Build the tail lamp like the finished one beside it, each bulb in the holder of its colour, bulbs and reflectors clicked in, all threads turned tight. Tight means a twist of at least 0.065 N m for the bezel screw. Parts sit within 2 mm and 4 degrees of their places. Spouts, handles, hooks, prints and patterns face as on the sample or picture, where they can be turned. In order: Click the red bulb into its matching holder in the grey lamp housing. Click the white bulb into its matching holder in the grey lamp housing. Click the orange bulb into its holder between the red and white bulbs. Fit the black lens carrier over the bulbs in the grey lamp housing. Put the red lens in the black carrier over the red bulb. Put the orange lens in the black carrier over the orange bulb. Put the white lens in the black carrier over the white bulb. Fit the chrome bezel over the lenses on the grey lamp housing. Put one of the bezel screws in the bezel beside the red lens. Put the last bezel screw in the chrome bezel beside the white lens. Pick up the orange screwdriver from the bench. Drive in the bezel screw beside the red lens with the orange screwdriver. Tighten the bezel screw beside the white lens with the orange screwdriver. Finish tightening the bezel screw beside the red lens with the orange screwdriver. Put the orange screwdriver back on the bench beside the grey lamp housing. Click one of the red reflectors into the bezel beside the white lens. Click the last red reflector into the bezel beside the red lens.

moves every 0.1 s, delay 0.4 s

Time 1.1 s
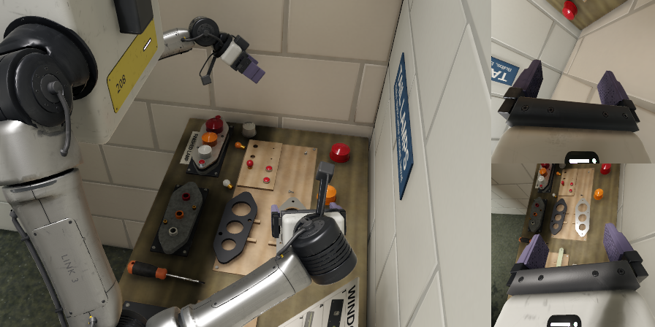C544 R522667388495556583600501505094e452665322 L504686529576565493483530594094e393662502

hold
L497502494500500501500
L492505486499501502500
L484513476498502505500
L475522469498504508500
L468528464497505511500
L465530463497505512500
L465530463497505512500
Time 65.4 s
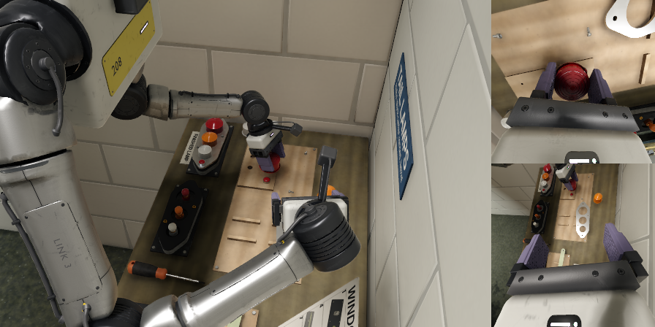C544 R522659388495556583600501505094e451656322 L512736490530593480445500417054e424671486

L448494478498517498500e461476511
L447494478498517499500e463474512
L448494479498517499500e466473512
L448493478497517498500e468472513
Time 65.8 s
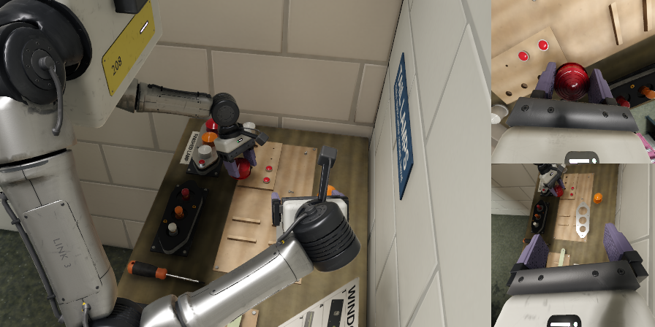C544 R522659388495556583600501505094e451656322 L491734481524593472426499432054e405663488

L453499481497516498500e475477513
L461511484498513498500
L475520489498508499500
L489522495
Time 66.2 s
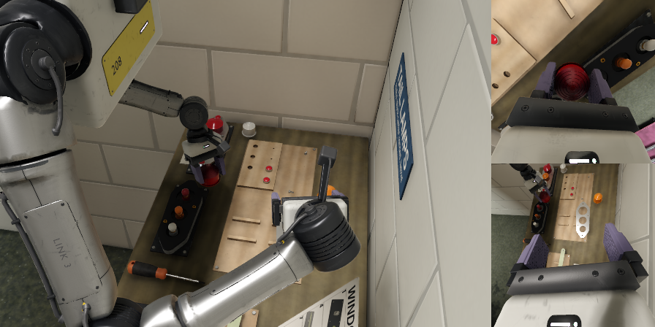C544 R522659388495556583600501505094e451656322 L469731472519591464412499452054e390653492

L498516500
hold
L500502500
hold
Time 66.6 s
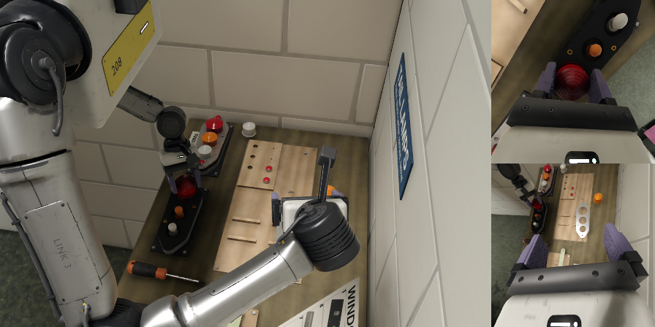C544 R522659388495556583600501505094e451656322 L455737466515590458406500466054e384647497

L501500500
hold
hold
hold
L500501500
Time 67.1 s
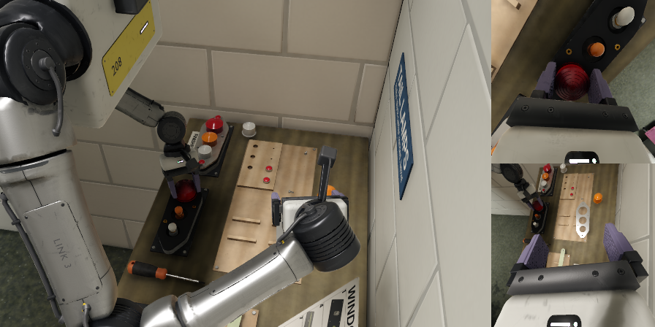C544 R522659388495556583600501505094e451656322 L455739466515590458406500466054e385648497

L499503499501500499500
L499504499
L499504499
L500504500
L500505500
L500504500
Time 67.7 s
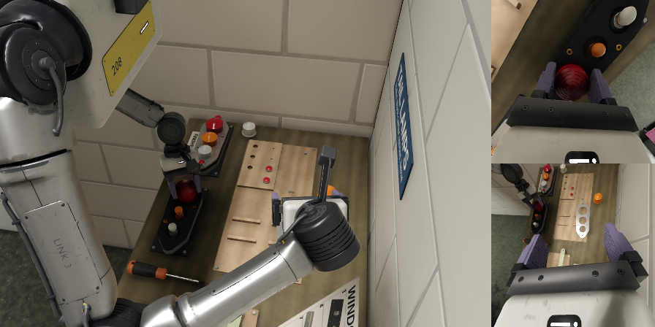C544 R522659388495556583600501505094e451656322 L455740466515590459406501466054e385648497

hold
L500501501500500499500
hold
hold
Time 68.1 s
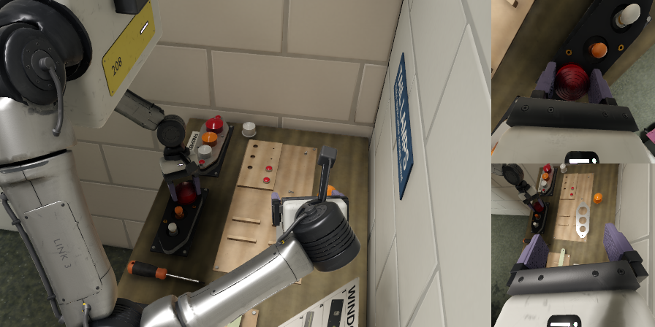C544 R522659388495556583600501505094e451656322 L455741465515590459406500466054e385649497

L500500500500500500500
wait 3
L500500500500500500510
hold
hold
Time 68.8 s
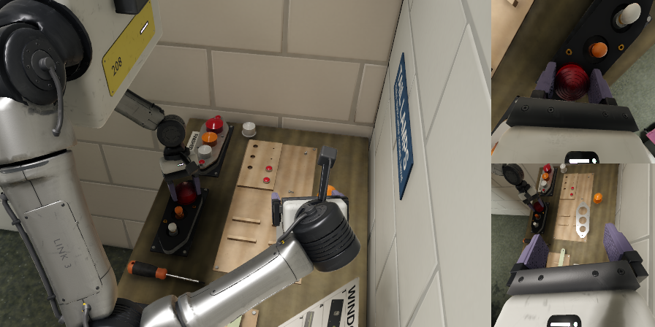C544 R522659388495556583600501505094e451657322 L455741465515590459406501466054e385649497

hold
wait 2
L500496500
L500487500
L505479501501499500500
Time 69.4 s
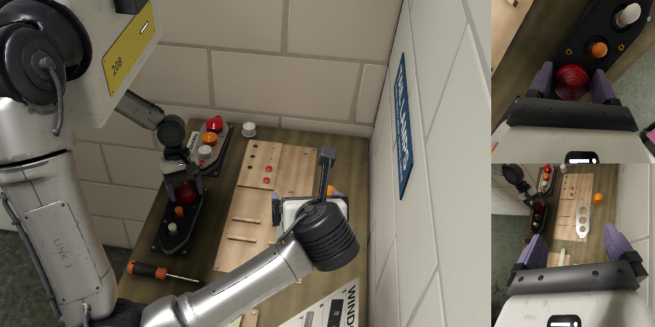C544 R522659388495556583600501505094e451656322 L455741465515590459406501466064e386649497

L516474501501496500500
L531477501501491500500e504506483
L545488501501487501500e516518475
L554498502502484502500e527526471
L557503502502483502500e534529472
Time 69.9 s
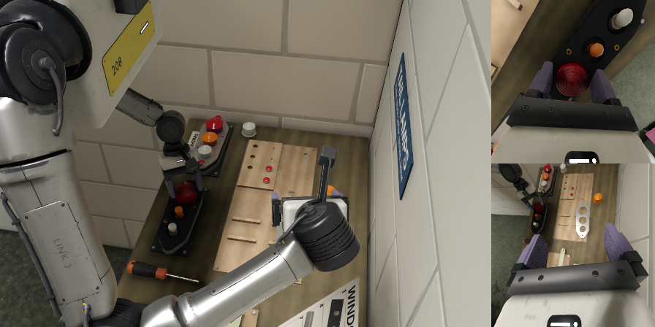C544 R522659388495556583600501505094e451656322 L455737466515590459406501466064e384647497

L557503503501483501500e537527472
L555503502501484500500e538525480
L556502502501484500500e540523491
L556503503501483500500e542521490
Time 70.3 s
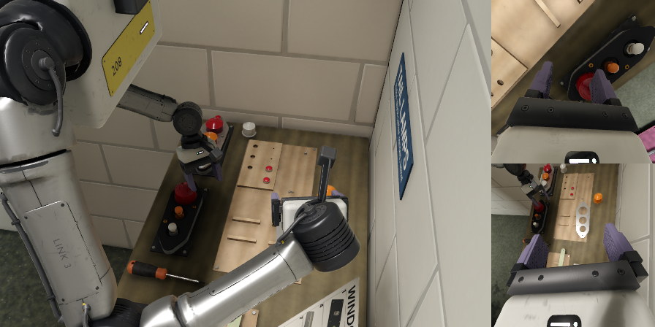C544 R522659388495556583600501505094e451656322 L472731466521591464413500451064e389653489

L557502504501483500500
L556502502500483500500e544516491
L556502502500483499500e545514495
L556503504500483499500e546512490
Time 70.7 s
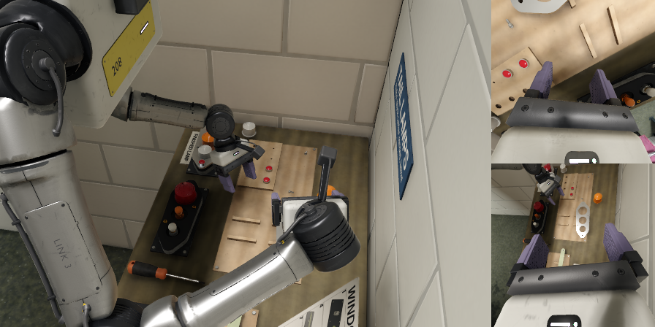C544 R522659388495556583600501505094e451657322 L498732468528592472429500430064e410666480

L555503503500484499500e548509482
L556502502500484498500
L555501503499484498500
L552502502499484498500e546502496
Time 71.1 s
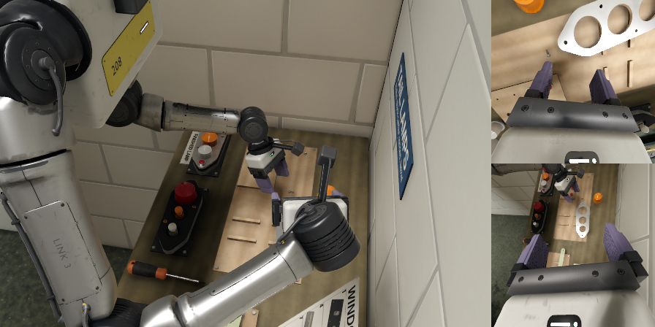C544 R522659388495556583600501505094e451656322 L521734469535592480448501414064e428672476

L543503502499487498500e539501502
L528507503500491499500e527499502
L514509501500495499500
L505506500
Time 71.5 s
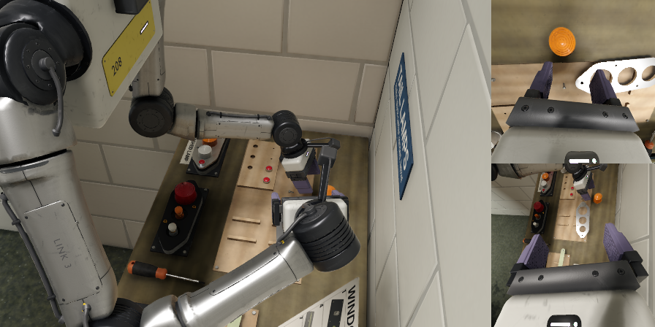C544 R522659388495556583600501505094e451656322 L541735470540591486466500406064e444673471

L501502500
hold
hold
hold
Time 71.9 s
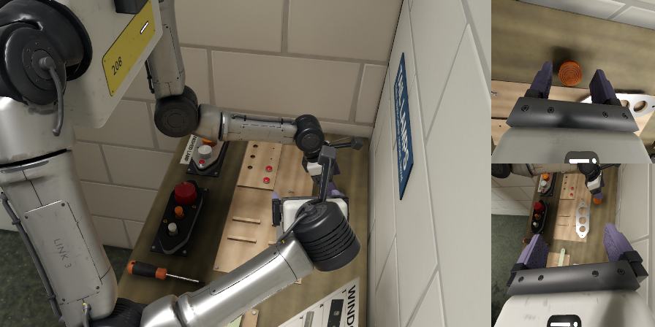C544 R522659388495556583600501505094e451656322 L554738471543590492480500402064e456673471

L499507501
L499515501
L499520501
L500520500
L500517500
L500511500
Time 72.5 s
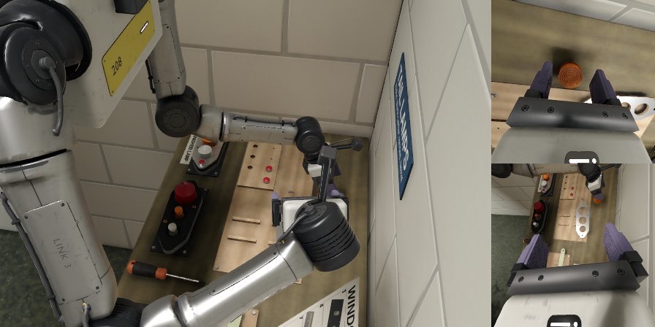C544 R522659388495556583600501505094e451656322 L554740471543590492480500402064e457673472

L500505500
hold
hold
hold
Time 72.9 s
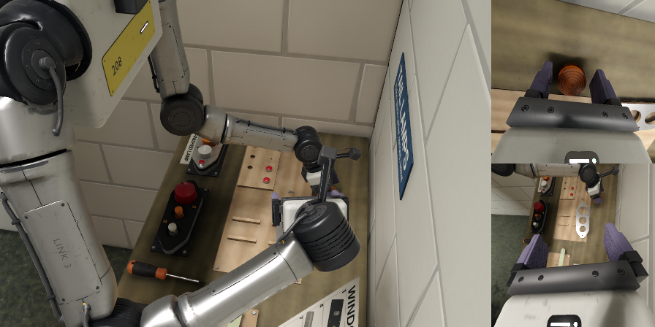C544 R522659388495556583600501505094e451656322 L554747471543590492480500402064e460673473

L500500500500500501460
L500500500500500501460
L500500500500500500460
hold
L500500500500500500460
L500500500500500500460
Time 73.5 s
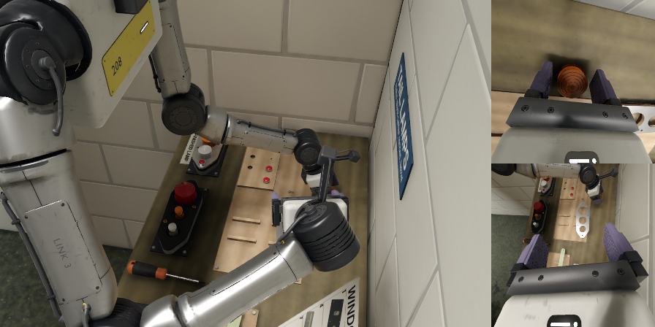C544 R522659388495556583600501505094e451656322 L554748471543590492480500402064e460673473

L500500500500500500490
L500500500500500500490
L500494500500500500490
L500484500
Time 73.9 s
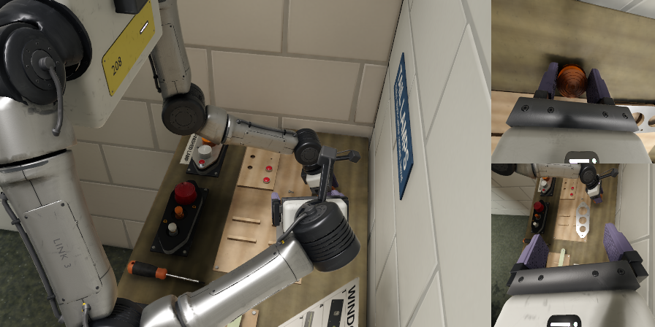C544 R522659388495556583600501505094e451656322 L554748471543590492480500402046e460673473

L490479498500504501500
L473481495501510502500
L456487492502515503500
L448492489502518503500
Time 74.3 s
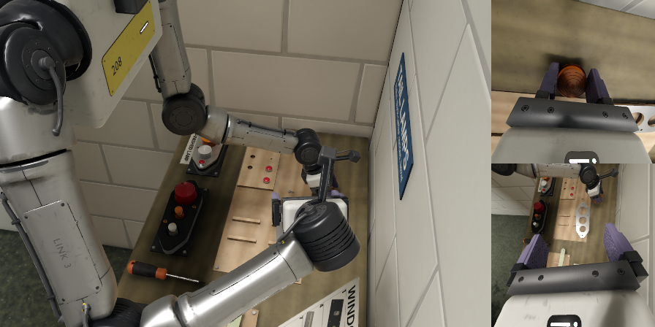C544 R522659388495556583600501505094e451656322 L554747471543590492480500402046e460673473

L447494489501519503500
L447495489501520502500e456496514
L447495489500520502500
L446495488500520502500
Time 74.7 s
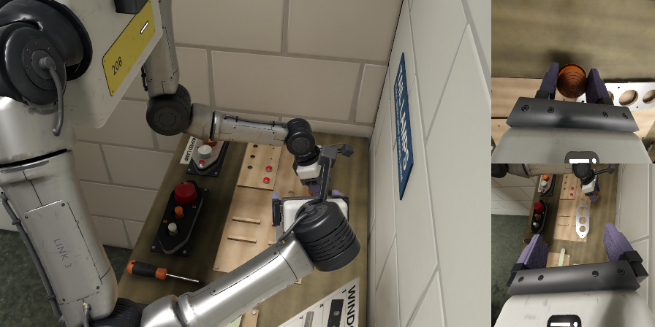C544 R522659388495556583600501505094e451656322 L545739470539591488469501405046e448674474

L446495490500519502500
L446495490500519501500
L447495489499519501500
L447495489499520501500e466485521
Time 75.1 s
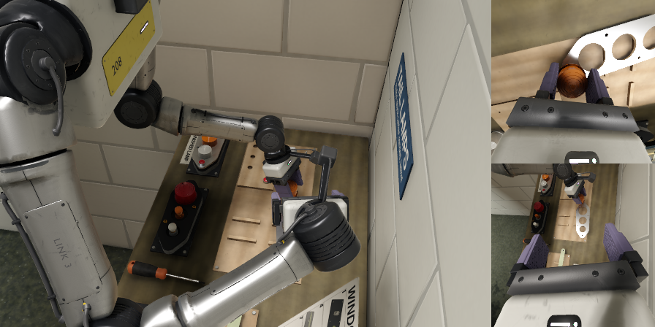C544 R522659388495556583600501505094e451656322 L520737464531593479441501419046e426671482

L447494489499520501500
L446494488498519500500
L447494489497519499500
L447495490497519499500e474481525
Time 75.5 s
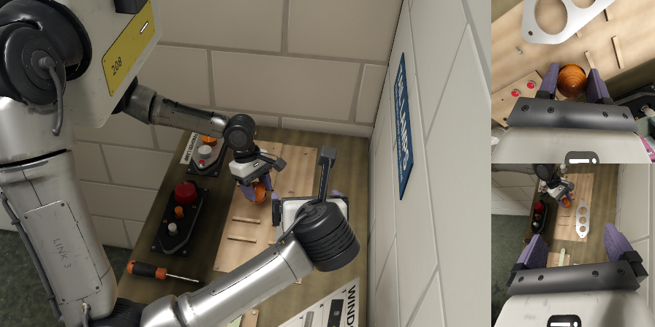C544 R522659388495556583600501505094e451656322 L499734460523593471422500438046e410666491

L447495490497520499500e477480523
L447494489497519499500
L452500491497517499500
L461512492497514499500
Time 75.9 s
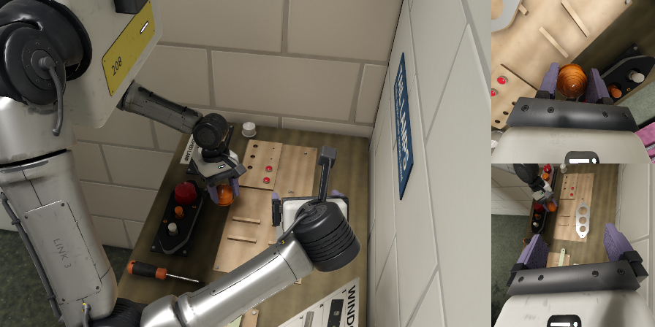C544 R522659388495556583600501505094e451656322 L479732455515592465409499458046e401660498

L475520495498509499500
L489522498499504500500
L498516499
L501508500
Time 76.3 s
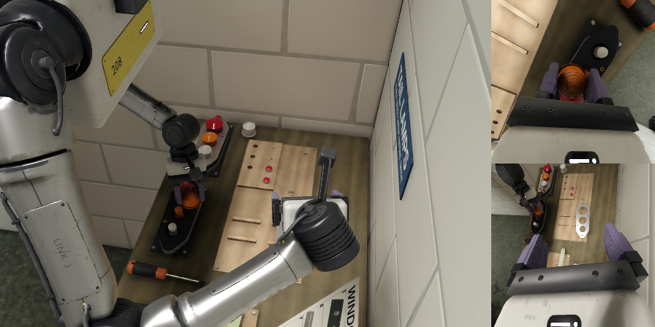C544 R522659388495556583600501505094e451656322 L458731451507591458401500484046e392652507

hold
hold
hold
hold
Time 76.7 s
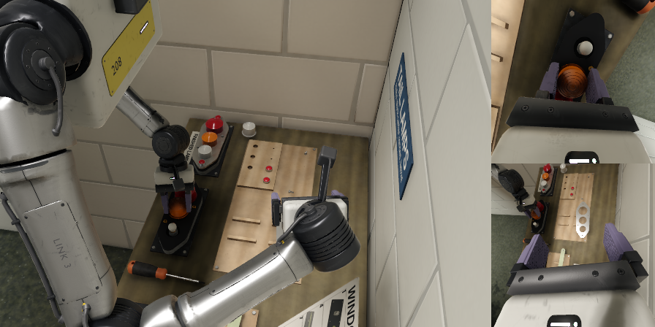C544 R522659388495556583600501505094e451656322 L451739450503590456400500492046e394653510

L500501500
L499503501
L499504501501500500500
L499505500
L500505499
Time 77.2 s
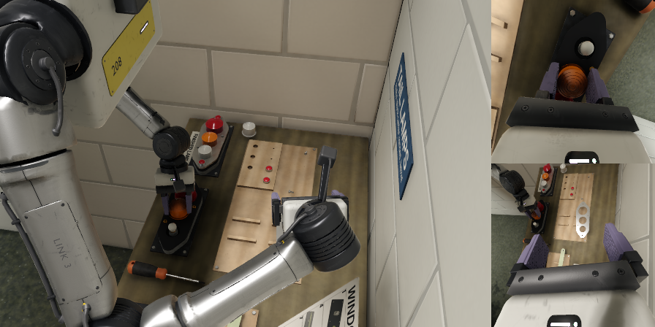C544 R522659388495556583600501505094e451656322 L451739450503590456400500492046e394653510

L500505500e500502497
L500503501e500501497
hold
L500501500
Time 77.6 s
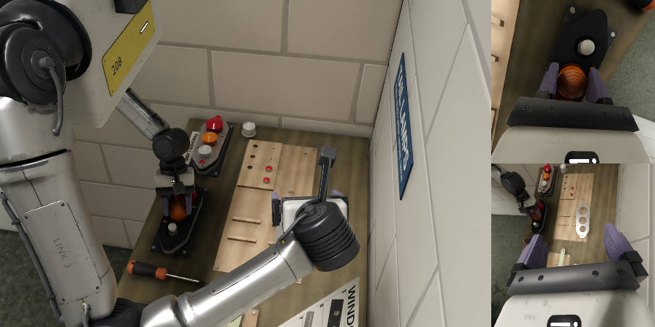C544 R522659388495556583600501505094e451656322 L451741450503590457400500492046e395653510

hold
hold
L500500500
hold
hold
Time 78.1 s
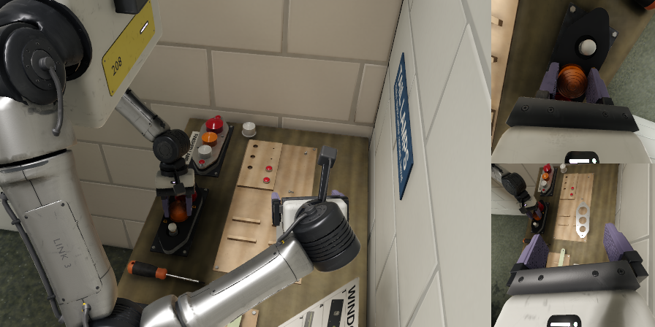C544 R522659388495556583600501505094e451656322 L451742450503590457400500492046e395654509

hold
L500500500500500500510
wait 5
L500496500
L500486500
L501477503500498500500
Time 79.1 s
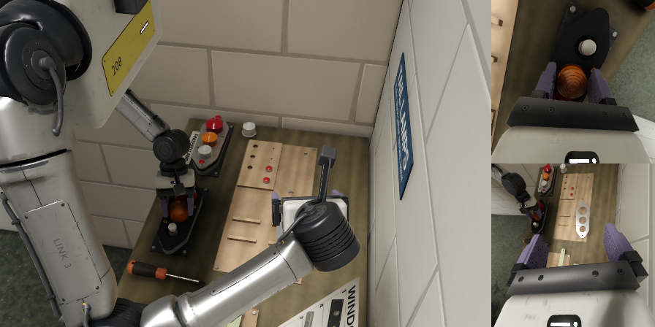C544 R522659388495556583600501505094e451656322 L451742450503590457400500492056e395654509

L504474508502494502500
L507478514503489504500
L511488518504485505500e489494488
L512498523505483506500
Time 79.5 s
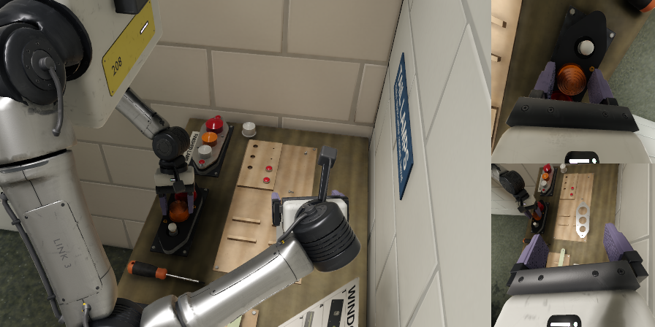C544 R522659388495556583600501505094e451656322 L451738450503590457400500492056e394653509

L513502523506481506500
L513502523506481505500
L512502523505481505500
L512502524505481504500
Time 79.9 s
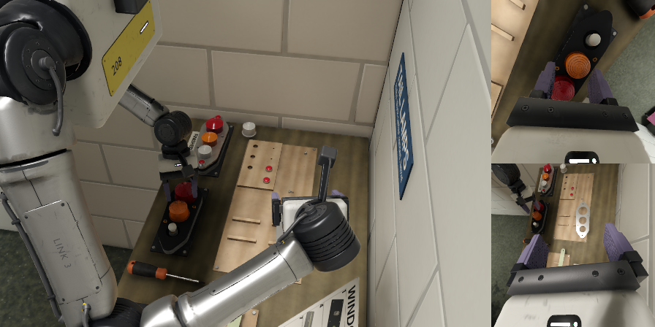C544 R522659388495556583600501505094e451656322 L455731456505592462403495475056e389649508

L513502524505481504500
L513501523505481504500
L513501523505481503500e501505480
L512501523505481502500
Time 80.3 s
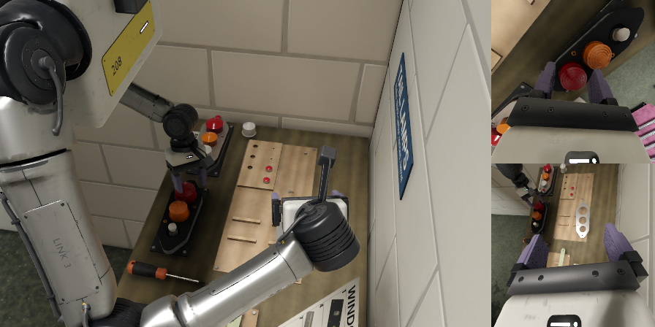C544 R522659388495556583600501505094e451656322 L460732467507596472416491447056e387650501

L512502523505480502500
L513501524505480502500
L513502523505480502500
L512502523504481501500
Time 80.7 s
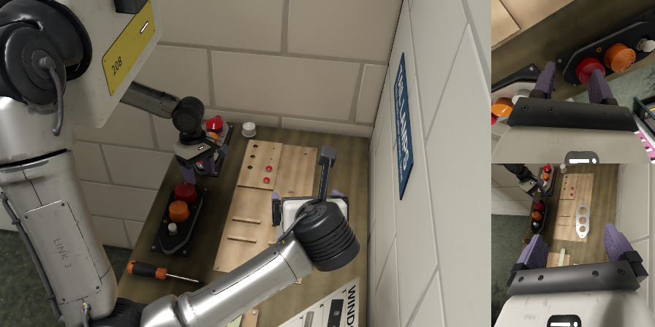C544 R522659388495556583600501505094e451656322 L465732476509597479431491428056e388651496

L512501523504481500500
L512501524504481500500
L512501523504480500500e509507498
L513501523504480500500e510507500
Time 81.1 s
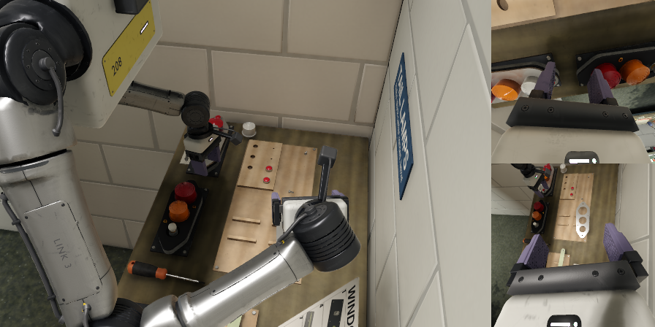C544 R522659388495556583600501505094e451656322 L470733485511599488455495411056e390653489

L512501524505480499500e511507495
L513501523504480498500e512508488
L512502522504481498500e511508495
L512501524504481498500e511507504
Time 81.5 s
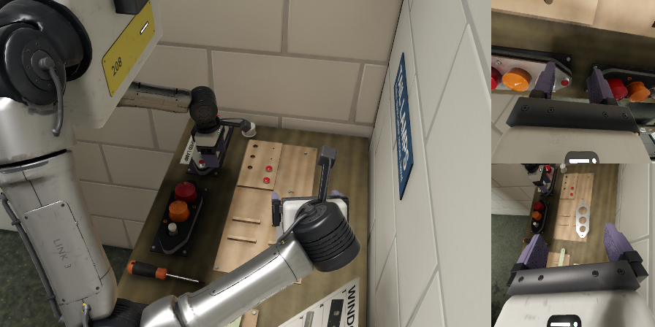C544 R522659388495556583600501505094e451657322 L475733495513599497481500402056e393656485

L512501524504481497500e512507501
L513501524503480496500
L512501522503480496500
L513500523504481496500
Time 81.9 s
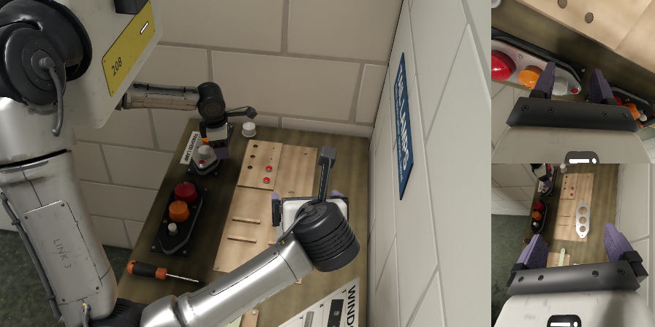C544 R522659388495556583600501505094e451656322 L480734506514599508512506401056e399660484

L513501523504481496500e515507498
L512501523503481495500e512506506
L512500525503481494500e513507503
L512501524503481494500e517508495
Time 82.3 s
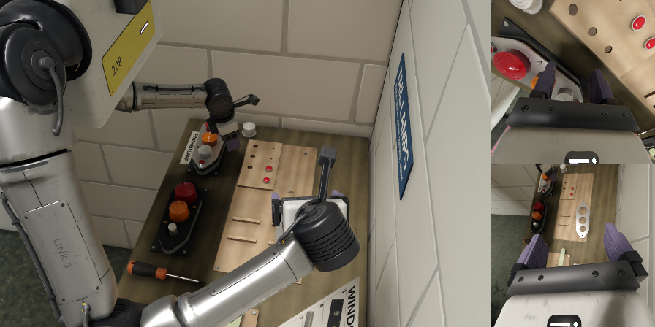C544 R522659388495556583600501505094e451656322 L485734514516597516537509407056e403662481

L513501523503481494500e519508492
L513500523503481494500
L512500523503481493500
L512501522503482492500
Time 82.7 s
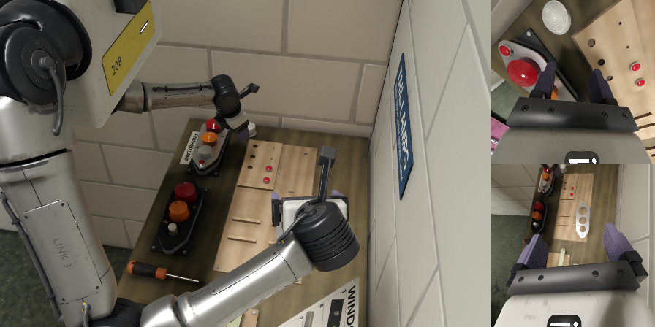C544 R522659388495556583600501505094e451656322 L489735524518595525561509421056e409665481

L511502523503483492500
L510503524502486494500
L508506521501491496500
L505507517
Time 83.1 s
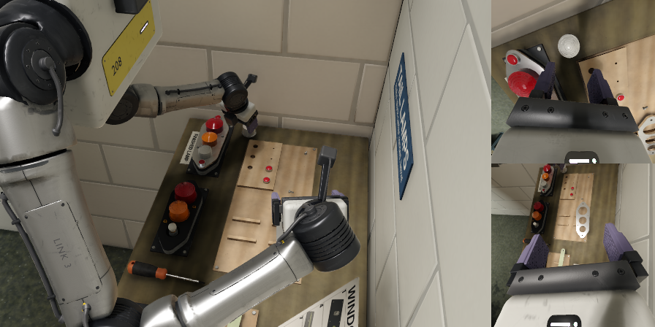C544 R522659388495556583600501505094e451656322 L495735534519592533580505441056e418669478

L502505509
hold
hold
hold
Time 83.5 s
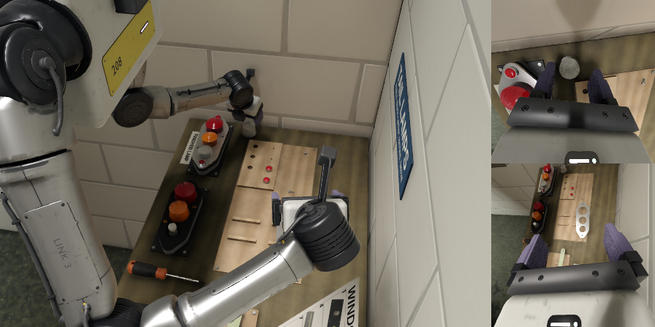C544 R522659388495556583600501505094e451656322 L498737543520590539590500455056e425671479

hold
L500507502
L500515503
L500520503
L500520501
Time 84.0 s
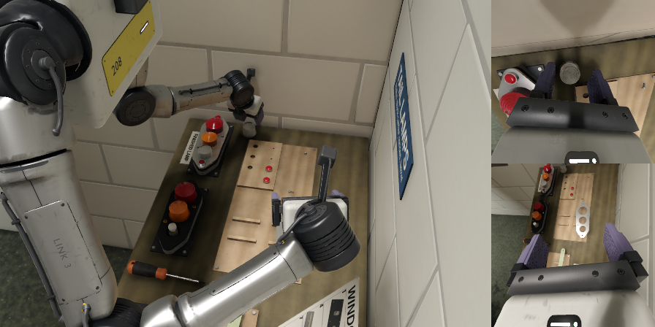C544 R522659388495556583600501505094e451656322 L499737544520590539589500455056e426671480

L500517500
L500511500
L500505500
hold
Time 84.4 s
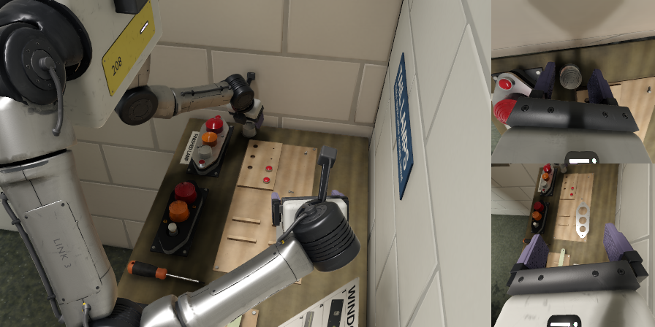C544 R522659388495556583600501505094e451656322 L499742545520590539589500455056e428672482

hold
L500500500500500500460
L500500500500500500460
L500500500500500500460
